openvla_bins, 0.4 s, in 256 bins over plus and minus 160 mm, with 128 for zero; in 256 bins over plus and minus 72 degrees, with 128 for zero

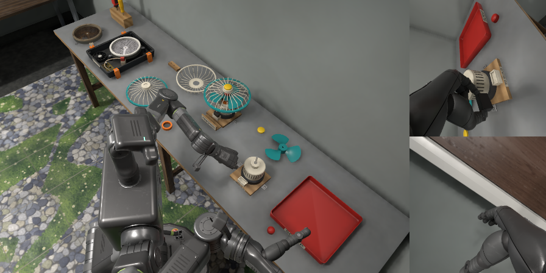R 218 246 594, 98 -20 1, 16 78 -61, 96, tips 15 -12 123, 21 106 124, 4 106 125, -13 107 122, -28 104 102. L 117 125 1389, 23 22 95, -86 -41 30, 17, tips 15 -25 124, 15 -69 125, 6 -45 63, -10 -43 56, -22 -42 51. Base. Camera 1298, 1 -60 -80

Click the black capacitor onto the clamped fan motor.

129 128 128 128 128 128 255 128 128 128 128 128 128 128 128 128 128 128 128 128 128 128 155 164 116 130 145 147 5 128 128 128 128 128 128 128 128 128 128 128 128 128 128 128 128 128 128
